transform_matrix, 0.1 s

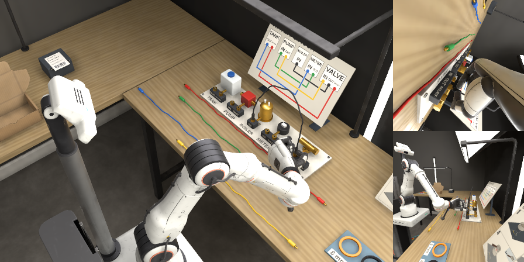R 707 49 73, 94 20 -28, -23 97 -8, 2, tips 24 48 155, 26 79 157, 9 64 89, -14 61 79, -31 60 72. Base. Camera -172 -608 1373, 36 55 -75, 81 -58 -3
matrix: -0.260 -0.231 0.938 0.707 -0.139 0.970 0.200 0.049 -0.956 -0.079 -0.284 0.073; gripper: 0.002; thumb: 0.024 0.048 0.155; index: 0.026 0.079 0.157; middle: 0.009 0.064 0.089; ring: -0.014 0.061 0.079; little: -0.031 0.060 0.072
base: 0.000 0.000 0.000

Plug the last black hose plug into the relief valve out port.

matrix: -0.272 -0.232 0.934 0.709 -0.093 0.972 0.214 0.048 -0.958 -0.029 -0.286 0.081; gripper: 0.001; thumb: 0.024 0.051 0.155; middle: 0.009 0.062 0.100; ring: -0.014 0.059 0.088; little: -0.030 0.057 0.079
